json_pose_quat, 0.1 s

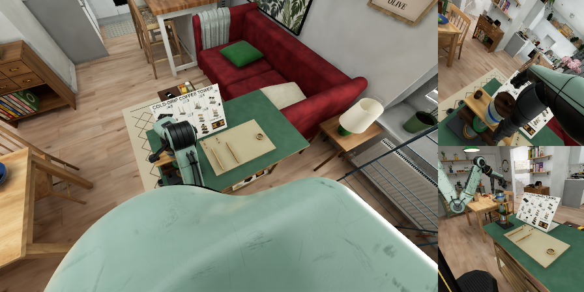R 505 -95 356, 13 -1 -99, 99 0 13, 115, tips 19 -13 147, 31 126 149, 8 125 150, -14 48 80. Camera 83 -40 953, 40 -30 -86, -60 -80 0
{"arm": {"position": [0.505, -0.095, 0.356], "rotation": [0.050, 0.706, 0.705, 0.041], "gripper": 0.115, "thumb": [0.019, -0.013, 0.147], "index": [0.031, 0.126, 0.149], "middle": [0.008, 0.125, 0.150], "ring": [-0.014, 0.048, 0.080]}}

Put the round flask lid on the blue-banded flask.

{"arm": {"position": [0.505, -0.095, 0.367], "thumb": [0.019, -0.013, 0.148], "middle": [0.008, 0.126, 0.150], "ring": [-0.013, 0.048, 0.079]}}
